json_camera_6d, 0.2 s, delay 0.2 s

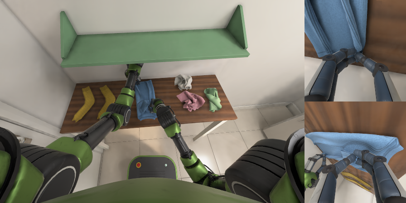R -8 33 785, -36 5 93, 1 100 -5, 0, tips 0 -7 144, 12 5 145, -12 5 146. L -129 -150 914, 17 38 91, -98 12 13, 0, tips 0 7 145, 12 -7 145, -12 -5 145. Base. Camera 1531, 0 -52 -85
{"right": {"position": [-0.008, 0.033, 0.785], "rotation": [0.932, 0.012, 0.362, 0.008, 0.998, -0.055], "gripper": 0.000, "thumb": [0.000, -0.007, 0.144], "index": [0.012, 0.005, 0.145], "middle": [-0.012, 0.005, 0.146]}, "left": {"position": [-0.129, -0.150, 0.914], "rotation": [0.063, 0.917, -0.394, -0.984, 0.123, 0.129], "gripper": 0.000, "thumb": [0.000, 0.007, 0.145], "index": [0.012, -0.007, 0.145], "middle": [-0.012, -0.005, 0.145]}, "base": [0.000, 0.000, 0.000]}

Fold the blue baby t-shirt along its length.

{"right": {"position": [-0.008, 0.036, 0.787], "rotation": [0.932, 0.018, 0.362, 0.010, 0.997, -0.075], "gripper": 0.032, "thumb": [0.000, -0.024, 0.146], "index": [0.012, 0.023, 0.147], "middle": [-0.012, 0.023, 0.147]}, "left": {"position": [-0.120, -0.151, 0.913], "rotation": [0.066, 0.919, -0.389, -0.980, 0.133, 0.148], "gripper": 0.031, "thumb": [0.000, 0.024, 0.146], "index": [0.012, -0.024, 0.147], "middle": [-0.012, -0.023, 0.147]}, "base": [0.000, 0.000, 0.000]}
